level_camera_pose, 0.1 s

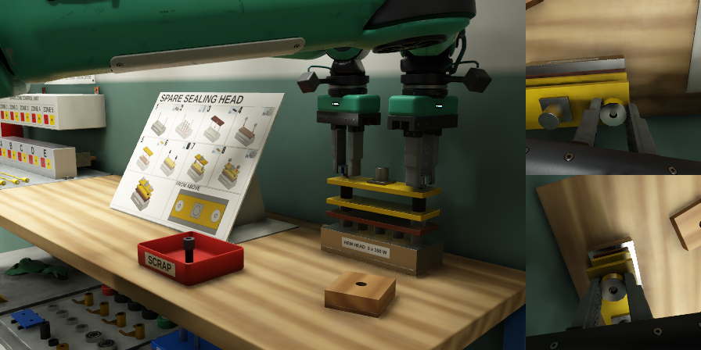R 235 136 780, -1 100 0, -77 -1 -64, 27. L 140 135 878, 1 100 1, -49 0 87, 29. Base. Camera 278, 0 17 99, 100 1 0
R559534445499600500423499436027 L535534469501600501451500587029 B500500500

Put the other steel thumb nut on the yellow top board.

R559534445500600499402499481000 L535534470501600501499499600000
